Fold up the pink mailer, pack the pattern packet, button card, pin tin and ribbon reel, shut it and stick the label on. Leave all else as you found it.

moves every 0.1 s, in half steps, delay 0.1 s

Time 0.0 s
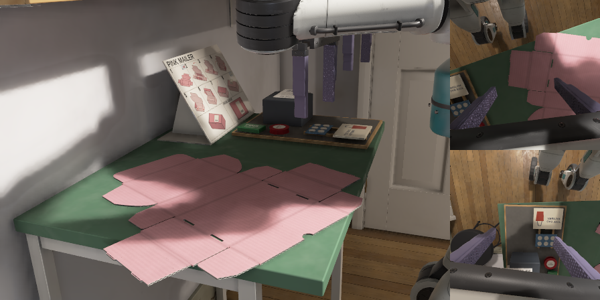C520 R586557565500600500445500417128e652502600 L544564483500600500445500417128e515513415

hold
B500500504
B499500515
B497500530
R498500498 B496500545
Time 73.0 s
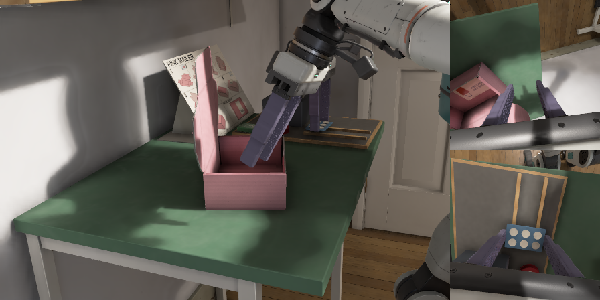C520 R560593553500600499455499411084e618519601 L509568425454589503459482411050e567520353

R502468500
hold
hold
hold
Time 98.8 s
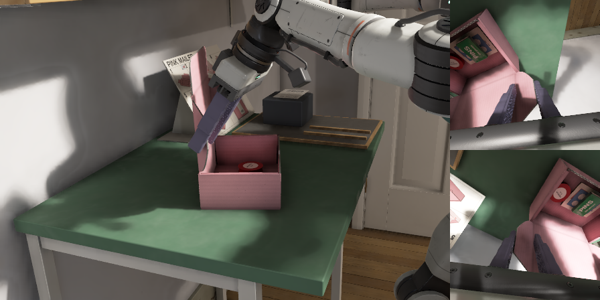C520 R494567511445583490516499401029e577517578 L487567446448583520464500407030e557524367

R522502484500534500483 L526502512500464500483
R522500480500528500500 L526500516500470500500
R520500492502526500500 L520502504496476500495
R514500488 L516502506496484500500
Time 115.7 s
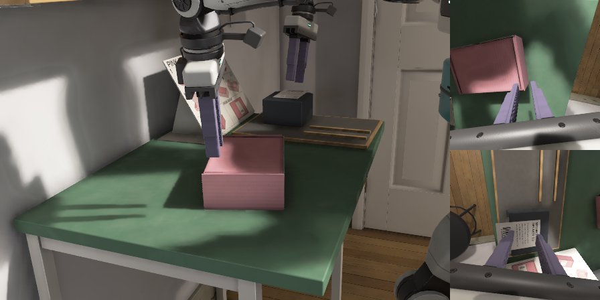C520 R549571593485596476447472420048e634509603 L493570445504598520488521403026e549496386

R508510530502486500500
R502506510
R500502504
hold
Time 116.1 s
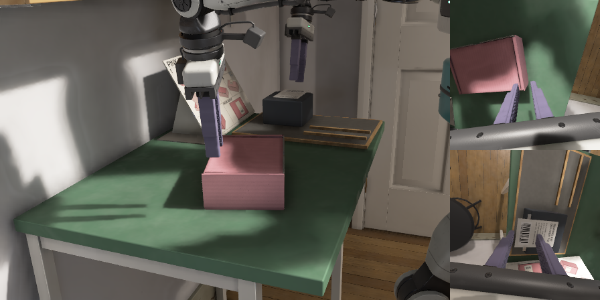C520 R551573602488596475457472414048e633509603 L493570445504598520488521403026e549496386

hold
R496522492
R492542486
R492540488
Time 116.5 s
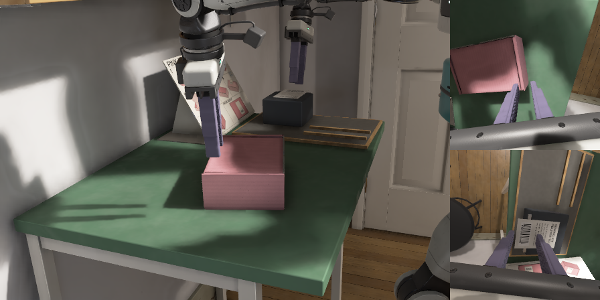C520 R551576601488596475457473414048e632510603 L493570445504598520488521403026e549496386

R494524492
R496508492
R496496492
R494480490
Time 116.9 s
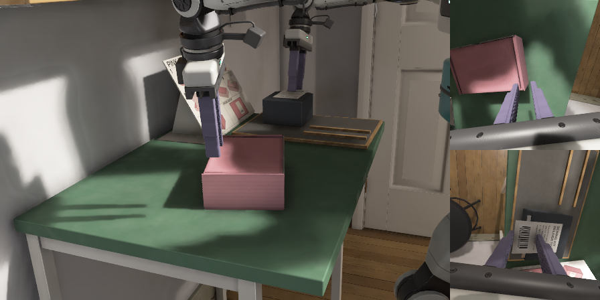C520 R550581599488596476457473414049e631510603 L493570445504598520488521403026e549496386

R492468486500500500500
R492476486
R496492492
hold
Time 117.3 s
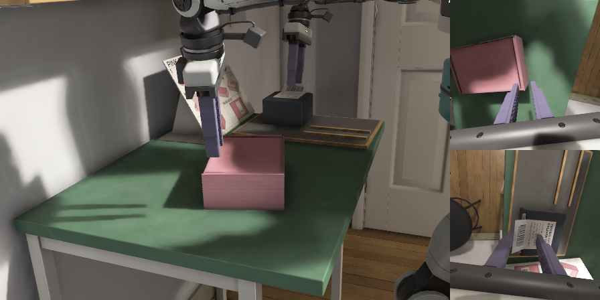C520 R549576598489597476457474414049e631509603 L493570445504598520488521403026e549496386

hold
R498500494498500500460
R498500494498500500460
R498502496498500502460
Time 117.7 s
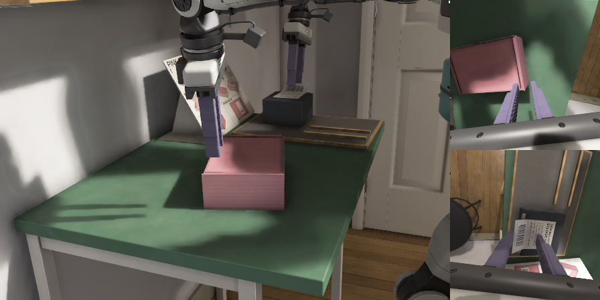C520 R549576598489597476457474414049e631509603 L493570445504598520488521403026e549496386

R498502496
hold
R494502488498500500465
R498502498500500500500
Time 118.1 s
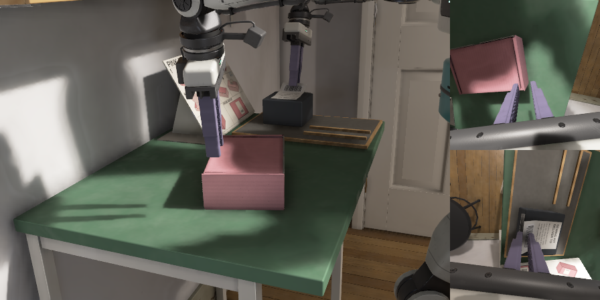C520 R549576597488596476457473414008e631510603 L493570445504598520488521403026e549496386

L500498500
hold
R508510512 L498500504
R508512514
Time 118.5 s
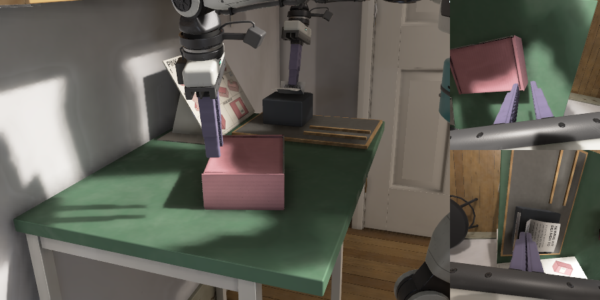C520 R548575596487596474458471414001e631509603 L493570445504598521488521403026e549496385

hold
hold
R504514506 L500502500
R502502502508502492500
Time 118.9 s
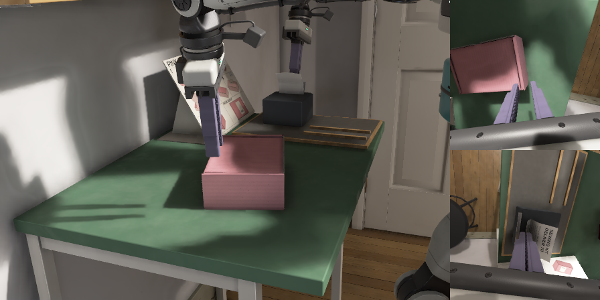C520 R548574596486596474458471414002e631509603 L493570445504598521488521403026e549496386

R498480494518502488500
R494458484524500486500
R486438470522500488500
R484426464522500490500
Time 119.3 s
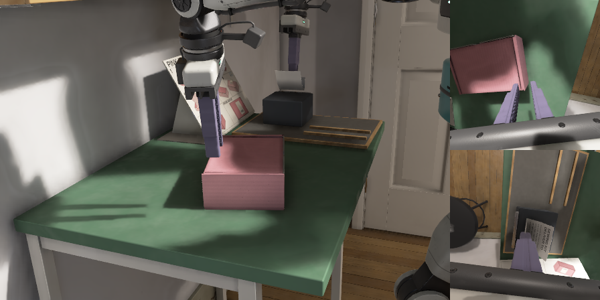C520 R547568594493599485456484412000e627508603 L493570445504598520488521403026e549497386

R484422466522500490500
R488438476516500492500
R494472488
hold
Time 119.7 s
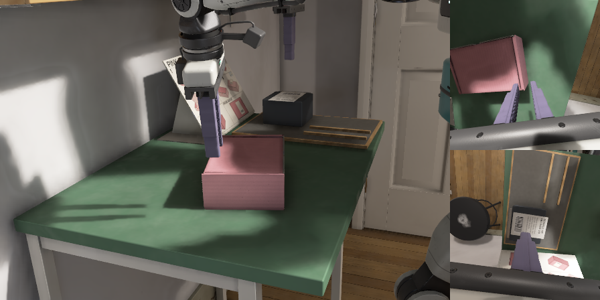C520 R544554587499600499456499410000e617504601 L493570445504598520488521403026e549496386

hold
R488506456498514504500 L534502498498484500474
R479512414496528510500 L568506498496470500500
R475514396494532512500 L584508497496464498500
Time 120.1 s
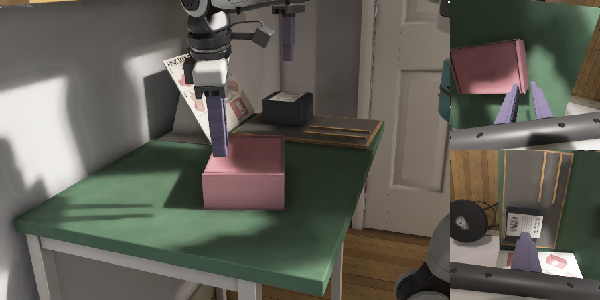C520 R542555581497600498449497414000e616503601 L498571445502598519495519402026e550495383

R473514398492532512500 L584508497496464498500
R465518402492532512500 L582508499496464498500e524470466
R459520404492532512500 L580512503496464496500e518470482
R447522412492532512500 L574522512494464496500e508480498
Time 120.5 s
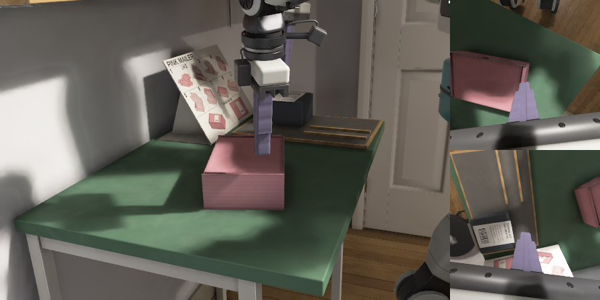C520 R535558559487599496431488429000e610504599 L516573445497599516522517404000e556489372

R435526420492532512500e442494474 L564534522494466496500e496490514
R428528426492532512500 L548552524496472498500e488502524
R426526428492532514500 L532564522498480498500e484512526
R426526426492532514500 L516558512500490498500
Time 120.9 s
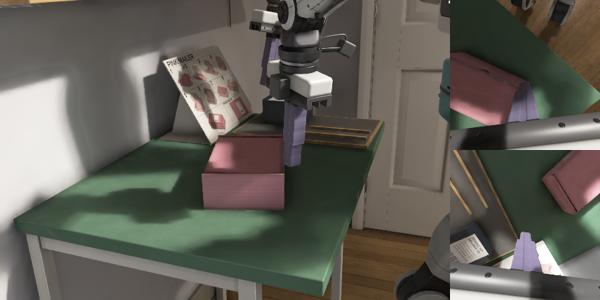C520 R521564542478597495417478448000e596503593 L528582449495599512544513411000e556486375

R426526426492532512500 L504542504
R426526428492534512500 L500520500
R426526430494534514500
R428526432492532510500 L500500500
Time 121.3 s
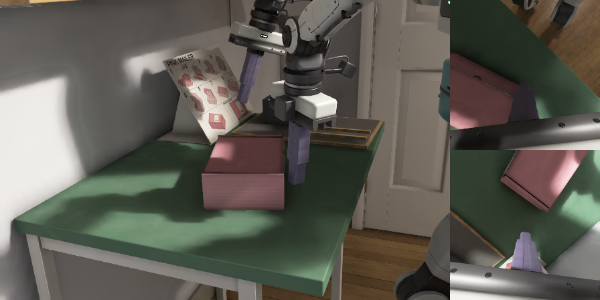C520 R505570525469595496409469472000e582504583 L529589450496599512546512412000e554490378

R432528432490532506500
R434528436488534504500
R440530442488534500500
R452544454490526500500
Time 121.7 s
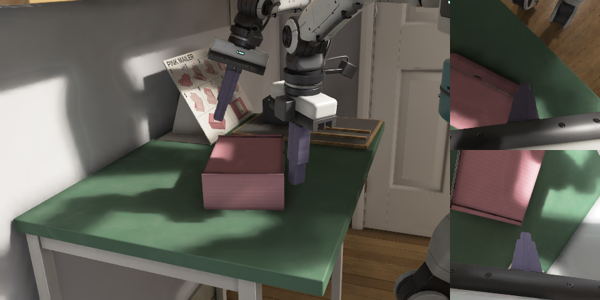C520 R491576511465594498406465497000e569508568 L529589450496599512546512412000e554490377

R466560466494518500500
R480556486496510502500
R492540498498504502500
R498522504
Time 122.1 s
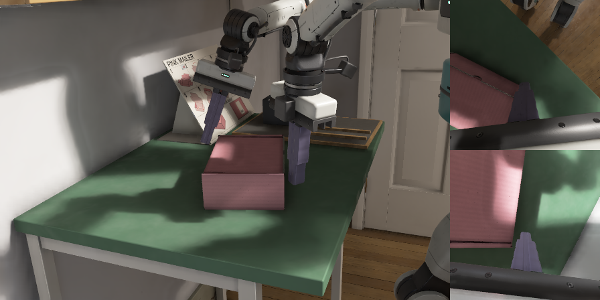C520 R485587504466594497407466510000e563514557 L529589450496599512546512412000e554490377

hold
hold
hold
R518500512498506498500 L484500490
R538500522494514494500e514490532 L464500482500498502500
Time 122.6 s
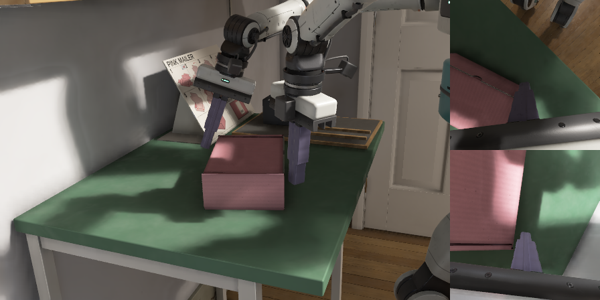C520 R485589505465594497407466510000e563516557 L529589450496599512546513412000e554490377

R556498528492522492500 L446500476500498504500
R572500526490528490500 L432500476500500506500
R584502519488532488500 L420500481500500506500
R590502509488534486500 L412500491500500506500
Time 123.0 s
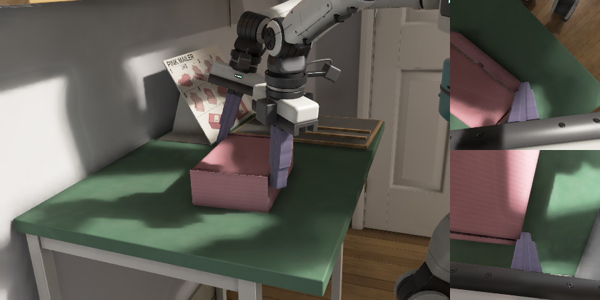C520 R496588510469595497408471527000e568514566 L519589445494599512547514413000e554492376

R590502497490534486500 L412500503502500506500
R588502487490534486500 L414500513502498508500
R584500475490536486500 L418500525500498508500e480516554
R580500465492536486500 L422500536500500508500e480518562
